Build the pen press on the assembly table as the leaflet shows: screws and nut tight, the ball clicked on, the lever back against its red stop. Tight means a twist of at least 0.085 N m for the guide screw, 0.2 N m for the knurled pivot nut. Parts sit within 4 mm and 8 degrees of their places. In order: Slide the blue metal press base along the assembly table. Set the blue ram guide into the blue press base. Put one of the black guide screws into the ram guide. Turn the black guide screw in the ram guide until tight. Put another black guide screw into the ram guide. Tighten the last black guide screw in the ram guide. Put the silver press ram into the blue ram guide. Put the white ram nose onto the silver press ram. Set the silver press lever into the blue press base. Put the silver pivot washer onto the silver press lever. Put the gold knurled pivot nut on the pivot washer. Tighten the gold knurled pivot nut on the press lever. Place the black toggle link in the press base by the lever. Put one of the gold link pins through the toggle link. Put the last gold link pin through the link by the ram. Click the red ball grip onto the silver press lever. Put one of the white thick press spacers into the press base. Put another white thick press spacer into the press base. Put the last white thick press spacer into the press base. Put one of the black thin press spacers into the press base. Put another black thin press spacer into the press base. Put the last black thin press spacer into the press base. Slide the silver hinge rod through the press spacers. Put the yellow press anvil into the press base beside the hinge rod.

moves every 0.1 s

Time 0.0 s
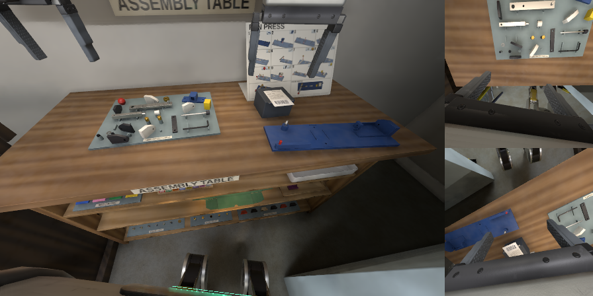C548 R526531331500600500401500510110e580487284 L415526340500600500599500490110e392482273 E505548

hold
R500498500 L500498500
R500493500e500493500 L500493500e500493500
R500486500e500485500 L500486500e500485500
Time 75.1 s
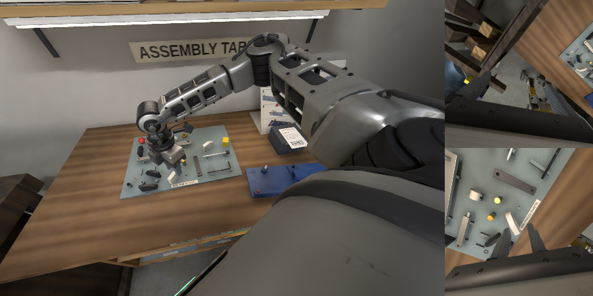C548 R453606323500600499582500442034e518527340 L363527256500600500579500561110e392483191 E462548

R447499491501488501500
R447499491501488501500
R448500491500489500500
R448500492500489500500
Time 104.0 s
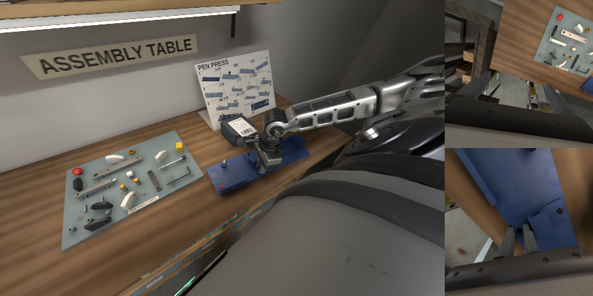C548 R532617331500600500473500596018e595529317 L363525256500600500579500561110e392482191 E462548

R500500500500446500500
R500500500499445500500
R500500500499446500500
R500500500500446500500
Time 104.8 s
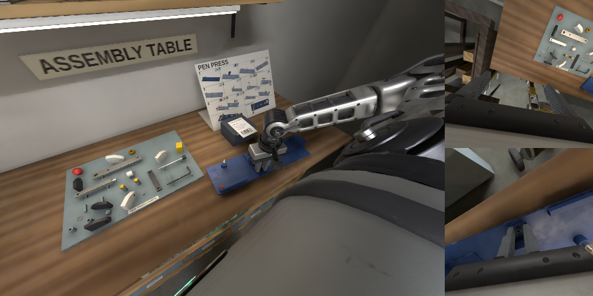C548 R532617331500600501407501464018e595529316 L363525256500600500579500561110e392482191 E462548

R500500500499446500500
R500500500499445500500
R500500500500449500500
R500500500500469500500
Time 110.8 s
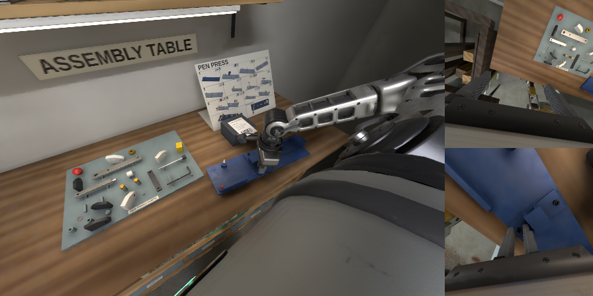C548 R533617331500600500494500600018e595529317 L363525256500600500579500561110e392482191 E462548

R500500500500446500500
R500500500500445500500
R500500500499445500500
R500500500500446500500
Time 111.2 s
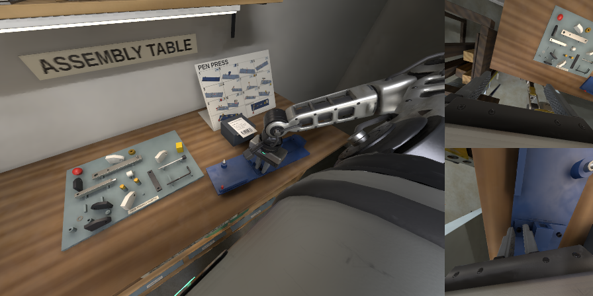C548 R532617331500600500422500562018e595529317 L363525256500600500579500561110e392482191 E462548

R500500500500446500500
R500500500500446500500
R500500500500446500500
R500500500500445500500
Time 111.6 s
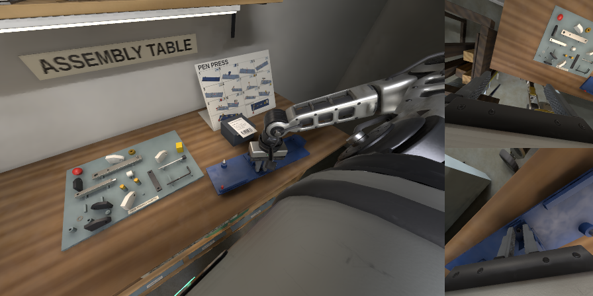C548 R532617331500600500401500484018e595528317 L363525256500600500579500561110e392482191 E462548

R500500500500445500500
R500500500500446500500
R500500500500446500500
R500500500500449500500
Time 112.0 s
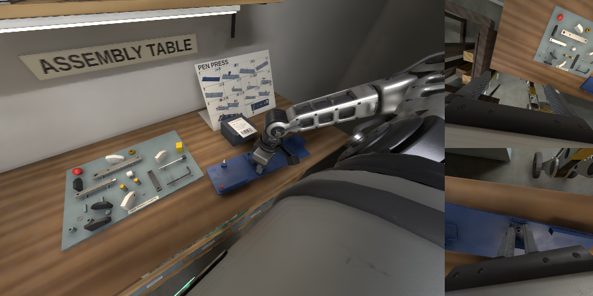C548 R532617331500600500445500417018e595528317 L363525256500600500579500561110e392482191 E462548

R500500500500468500500
hold
hold
hold
R500500500500500500482
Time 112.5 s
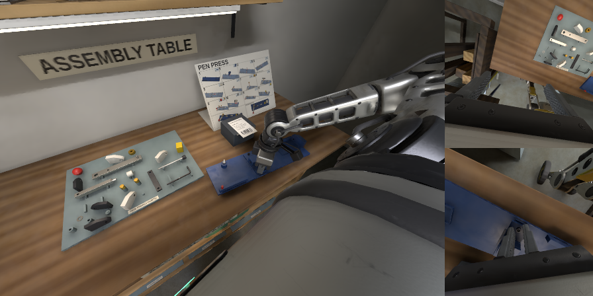C548 R532617331500600500461500408018e595528317 L363525256500600500579500561110e392482191 E462548

hold
hold
hold
R499500500500512500500
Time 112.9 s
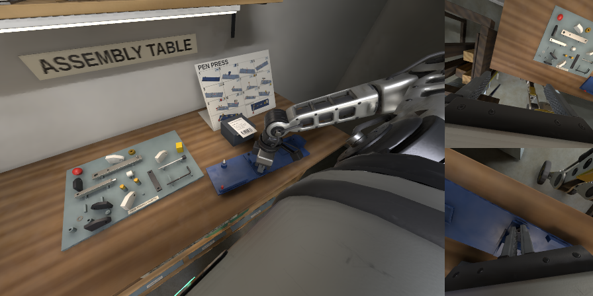C548 R532617331500600500459500409008e595528317 L363525256500600500579500561110e392482191 E462548

R499500500500534500500
R499500500500549500500
R499500500500554500500
R499500500500554500500
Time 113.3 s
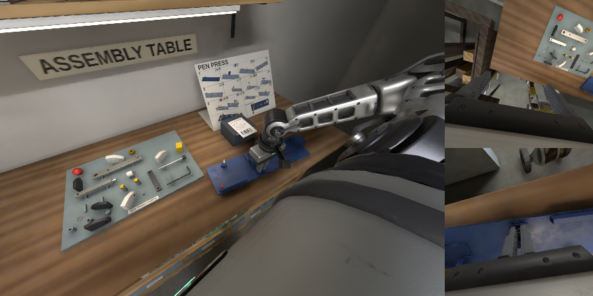C548 R532617331500600500408500460008e595529317 L363525256500600500579500561110e392482191 E462548

R499500500500554500500
R499500500500554500500
R499500500500554500500
R499500500500554500500
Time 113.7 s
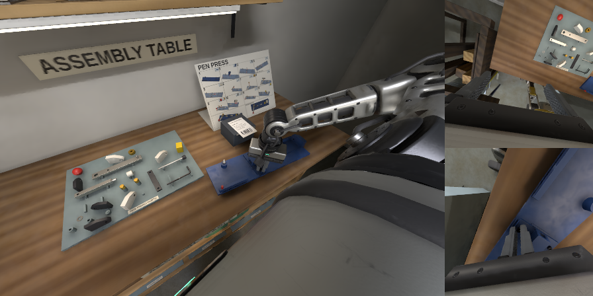C548 R532617331500600500408500540008e595529317 L363525256500600500579500561110e392482191 E462548

R499500500500554500500
R499500500500554500500
R499500500500554500500
R499499500500554500500
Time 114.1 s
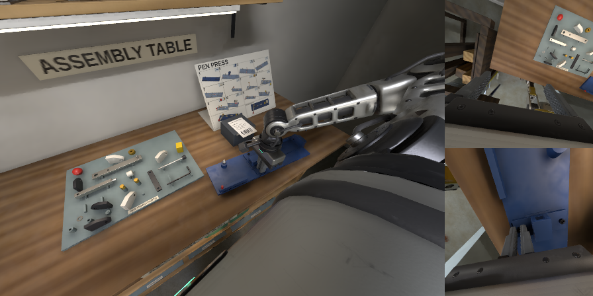C548 R533617331500600499468501595008e595529317 L363525256500600500579500561110e392482191 E462548

R499499500500554500500
R499499500500554499500
R499499500500554500500
R500499500501554500500
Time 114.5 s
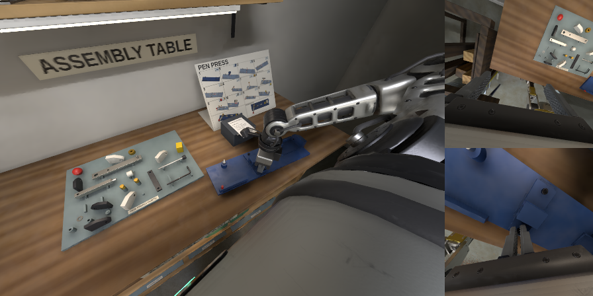C548 R532617331500600499547501588008e595529317 L363525256500600500579500561110e392482191 E462548

R500499500500554500500
R500499499500554500500
R500499499500554500500
R500500499500554500500
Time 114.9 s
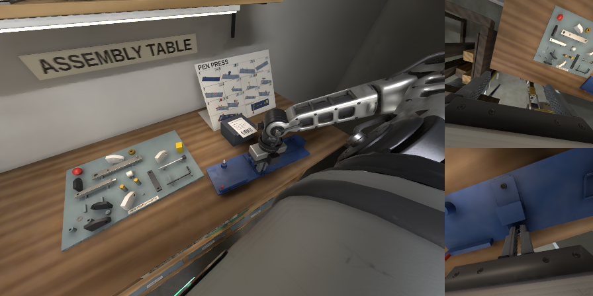C548 R532617331500600500597500526008e595528317 L363525256500600500579500561110e392482191 E462548

R499500499500555500500
R499500500500555500500
R499500500500555500500
R499500500500542500500
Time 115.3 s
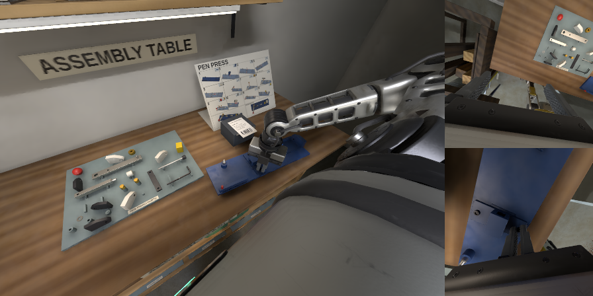C548 R532617331500600500585500448008e595528317 L363525256500600500579500561110e392482191 E462548

R499500500500520500500
hold
hold
R500500501500518500500
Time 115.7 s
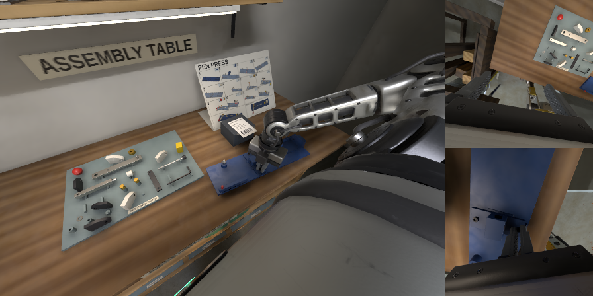C548 R532617331500600500578500437008e595529317 L363525256500600500579500561110e392482191 E462548

R500500501500535500500
R500500501500541500500
R500500500500539500500
R500500500500524500500
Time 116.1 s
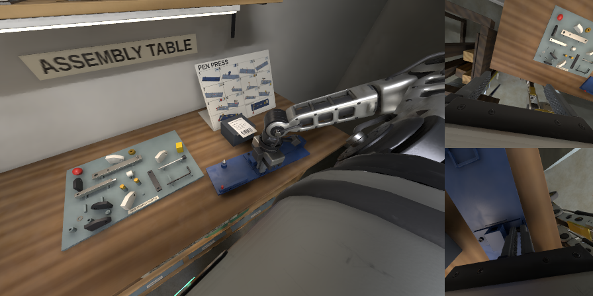C548 R532617331500600500532500405008e595528317 L363525256500600500579500561110e392482191 E462548

R500500500500508500500
hold
hold
R500500500500500500510
hold
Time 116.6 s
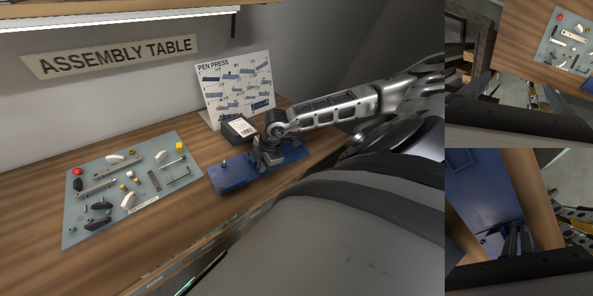C548 R532617331500600500529500404010e595528317 L363525256500600500579500561110e392482191 E462548

hold
hold
R500493500
R500481500
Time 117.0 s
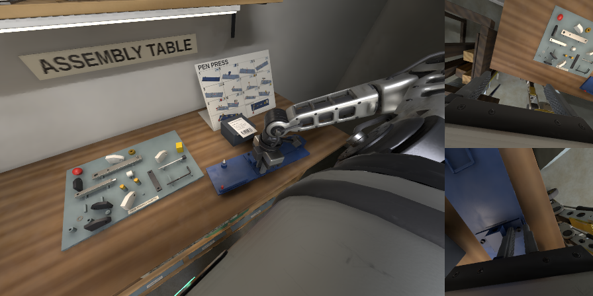C548 R532616331500600500529500404018e595527316 L363525256500600500579500561110e392482191 E462548

R500474500
R500473500
R500480500
R500491500
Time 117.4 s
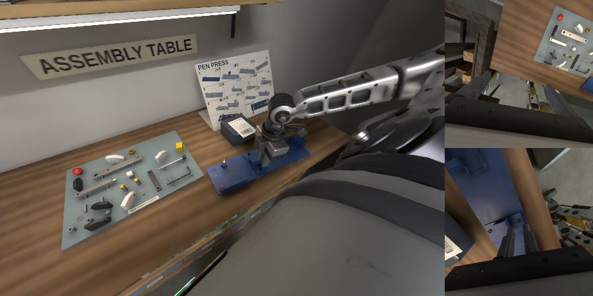C548 R532605331500600500529500404018e596520314 L363525256500600500579500561110e392482191 E462548

R500498500
hold
hold
B500500504
B500500513
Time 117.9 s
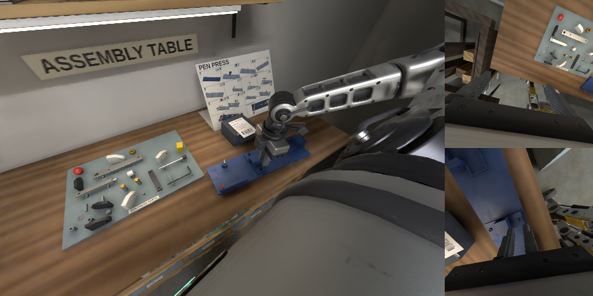C548 R532604331500600500529500404018e596519314 L363525256500600500579500561110e392482191 E462548

B500500527
R499500500 L499500499 B500500540
B500500552
L500500499 B500500561
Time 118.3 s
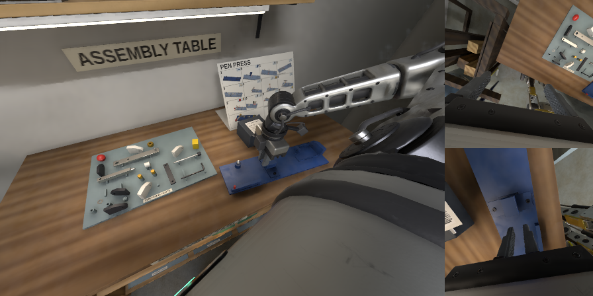C548 R532604331500600500529500404018e598520312 L363525256500600500579500561110e391482193 E462548

R499500500500499500500 L500500499 B500500568
B500500572
L500500499 B500500572
B500500570
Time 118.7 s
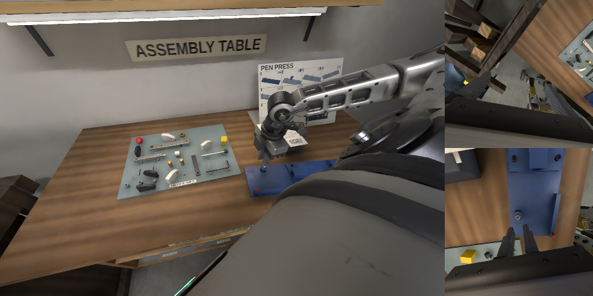C548 R532604331500600500530500405018e598520312 L363525256500600500579500561110e391482193 E462548

B500500565
B500500558
L500500501 B500500548
R501500500 B500500536
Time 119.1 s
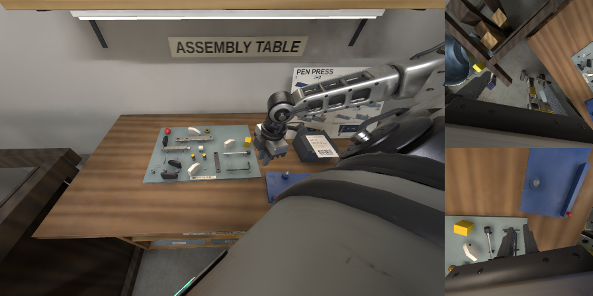C548 R532604331500600500530500405018e597520313 L363525256500600500579500561110e392482192 E462548

B500500523
R501500500 L501500501
R501500500500501500500 L501500502
hold
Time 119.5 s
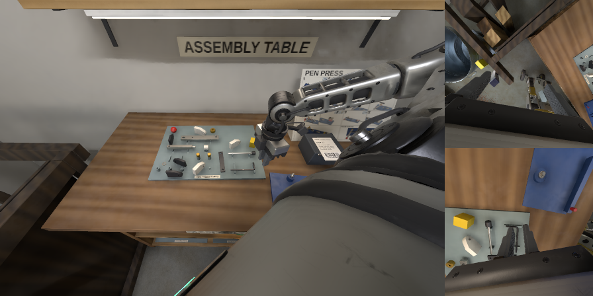C548 R532604331500600500529500404018e596520314 L363525256500600500579500561110e392482191 E462548

hold
hold
R487500504500489500500
R473500508500476500500
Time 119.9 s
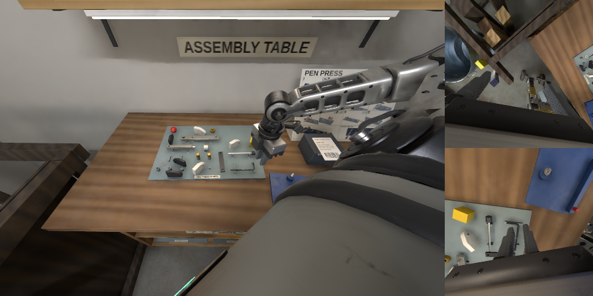C548 R528604332500600500540500408018e595523316 L363525256500600500579500561110e392482191 E462548

R463501512500467500500
R457500514500462500500
R453500514500459500500
R452500514500458500500
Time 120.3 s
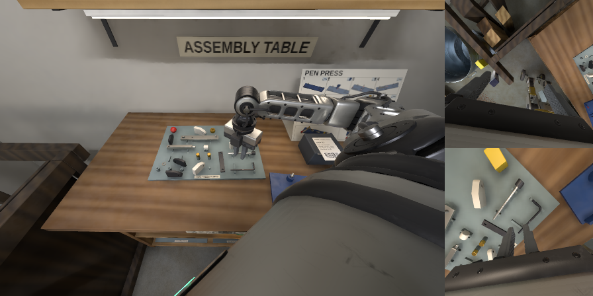C548 R509604338500600499584500446018e583551323 L363525256500600500579500561110e392482191 E462548

R452500514501458500500
R453500515501458500500
R453501515500458501500
R453501514500458501500
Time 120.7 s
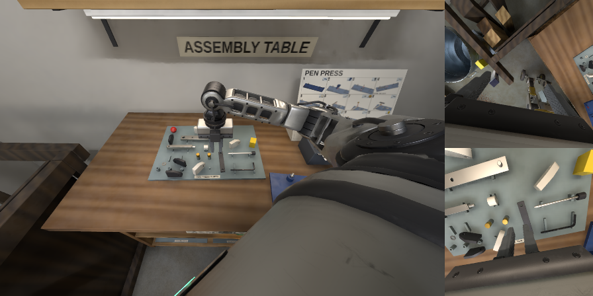C548 R488605345500600499600500508018e561562331 L363525256500600500579500561110e392482191 E462548

R453500514501458501500
R453500514500458501500
R453500515500458501500
R453500515501458501500
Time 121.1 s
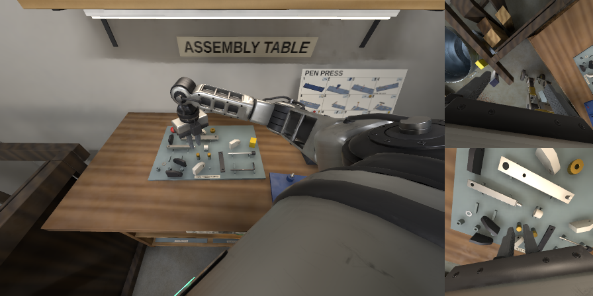C548 R468604352500600499575500566018e539561335 L363525256500600500579500561110e392482191 E462548

R453501515501458501500
R454501515500458501500
R454500515500459501500
R456502514500461501500
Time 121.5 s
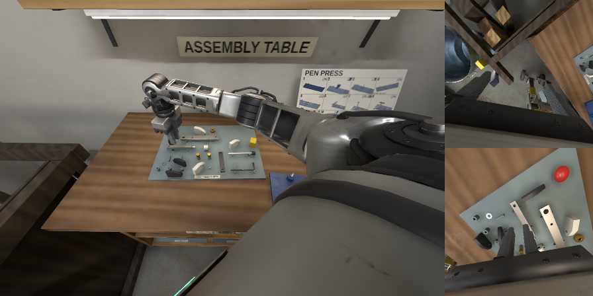C548 R447604358501600499521501598018e517555335 L363525256500600500579500561110e392482191 E462548

R469509510500472501500
R484515506501485501500
R495512503
R499505501500499501500
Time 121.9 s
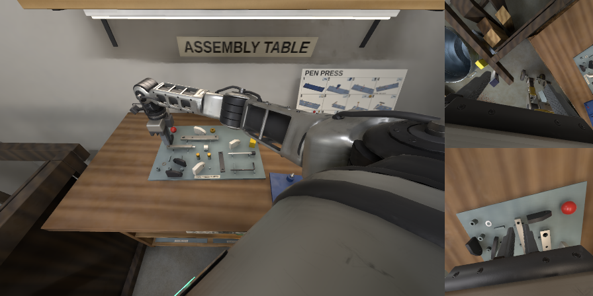C548 R441609360501600500500500600018e506552332 L363525256500600500579500561110e392482191 E462548

hold
hold
R500509500500500501500
R500518500501499501500
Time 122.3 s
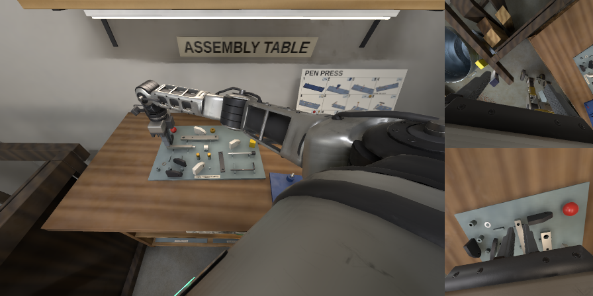C548 R441611360500600500500500600018e507553332 L363525256500600500579500561110e392482191 E462548

R500520499
R500516499
R500511500
R500506500
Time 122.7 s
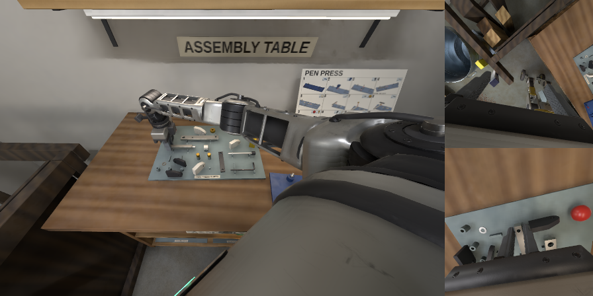C548 R441618360500600500499500600018e506556330 L363525256500600500579500561110e392482191 E462548

hold
hold
R500500501500500500482
hold
R500500500
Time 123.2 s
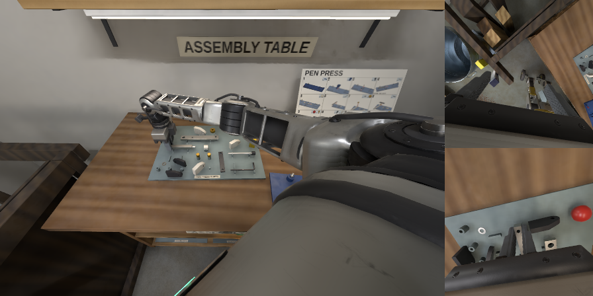C548 R441618360500600500499500600013e506556330 L363525256500600500579500561110e392482191 E462548

hold
R500499500
R500493500
R500485500
R500477500
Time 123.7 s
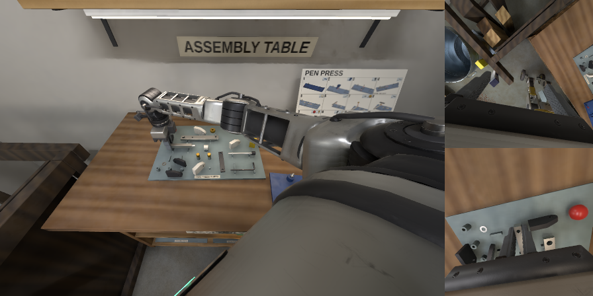C548 R441615360499600500499500600014e507555331 L363525256500600500579500561110e392482191 E462548

R500474500
R500476500
R500481500
R500489500
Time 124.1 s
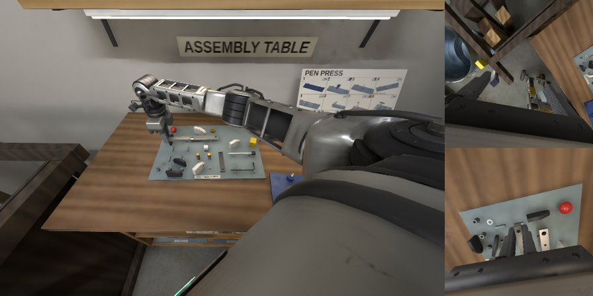C548 R441605360499600500499500600014e508551333 L363525256500600500579500561110e392482191 E462548

hold
hold
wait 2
B500500496
R500499500 B500500485
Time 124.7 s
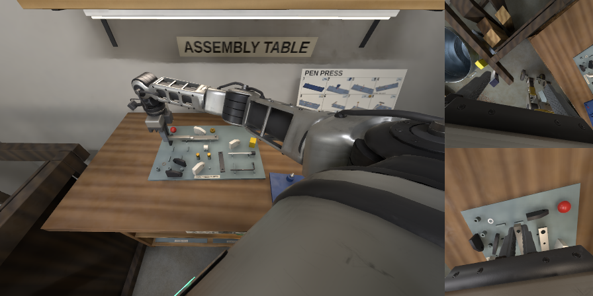C548 R441604360499600500499500600014e508551333 L363525256500600500579500561110e392482191 E462548

B500500469
R502499501 L501500502 B500500455
B500500444
R501500500 B500500436
